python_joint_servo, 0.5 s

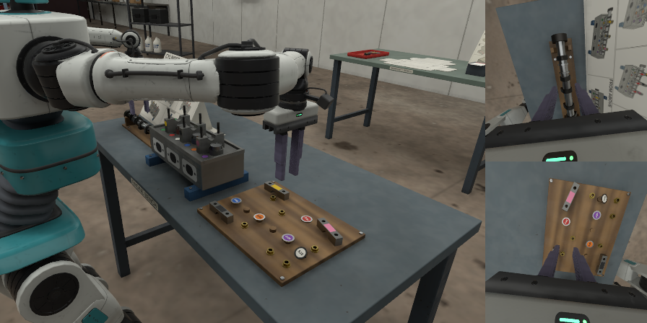R joints 101 68 -105 97 -86 85 -54, 454 -398 106, 0 0 -100, -99 15 0, 34. L joints 91 58 -97 91 -89 84 -65, 494 345 85, 0 0 -100, 99 -15 0, 45. Torso joints 358. Base. Camera -178 -865 504, 65 63 -43, 70 -71 1
right.servo_j([1.762, 1.192, -1.832, 1.694, -1.507, 1.479, -0.934])
right.gripper.move(0.034)
left.servo_j([1.594, 1.006, -1.687, 1.584, -1.557, 1.471, -1.140])
left.gripper.move(0.045)
torso.move(0.358)
base.move(0.000, 0.000, 0.000)

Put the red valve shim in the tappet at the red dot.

right.servo_j([1.664, 1.238, -1.915, 1.534, -1.531, 1.316, -1.137])
